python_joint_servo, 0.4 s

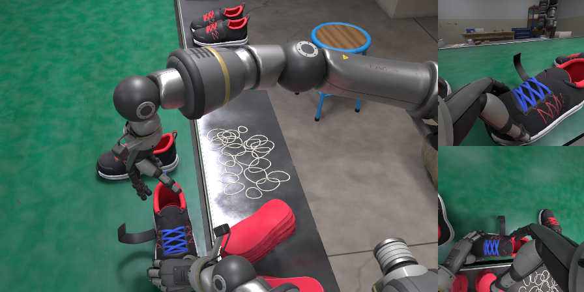R joints 138 14 -104 39 106 -94 62, 816 -129 189, -48 37 -80, 62 -50 -60, 81, tips 13 -10 103, 20 90 104, 5 89 105, -8 33 55, -18 33 50. L joints 105 22 -84 80 48 -38 84, 800 -75 25, 0 -62 -79, -100 0 0, 75, tips 13 5 105, 18 -82 106, 4 -83 106, -11 -87 102, -23 -80 90. Torso joints 115. Camera 773 378 788, -10 -71 -70, -99 14 0
right.servo_j([2.404, 0.253, -1.810, 0.676, 1.848, -1.640, 1.074])
right.gripper.move(0.081)
right.move_thumb(0.013, -0.010, 0.103)
right.move_index(0.020, 0.090, 0.104)
right.move_middle(0.005, 0.089, 0.105)
right.move_ring(-0.008, 0.033, 0.055)
right.move_little(-0.018, 0.033, 0.050)
left.servo_j([1.833, 0.377, -1.469, 1.402, 0.837, -0.670, 1.472])
left.gripper.move(0.075)
left.move_thumb(0.013, 0.005, 0.105)
left.move_index(0.018, -0.082, 0.106)
left.move_middle(0.004, -0.083, 0.106)
left.move_ring(-0.011, -0.087, 0.102)
left.move_little(-0.023, -0.080, 0.090)
torso.move(0.115)

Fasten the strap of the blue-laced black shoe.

right.servo_j([2.391, 0.256, -1.805, 0.761, 1.728, -1.433, 0.734])
right.move_thumb(0.013, -0.010, 0.104)
right.move_index(0.020, 0.089, 0.105)
right.move_middle(0.006, 0.090, 0.106)
right.move_ring(-0.008, 0.034, 0.055)
left.servo_j([1.834, 0.376, -1.469, 1.401, 0.838, -0.671, 1.472])
left.gripper.move(0.060)
left.move_thumb(0.012, -0.035, 0.103)
left.move_index(0.017, -0.060, 0.107)
left.move_middle(0.004, -0.072, 0.106)
left.move_ring(-0.010, -0.083, 0.103)
left.move_little(-0.022, -0.078, 0.091)
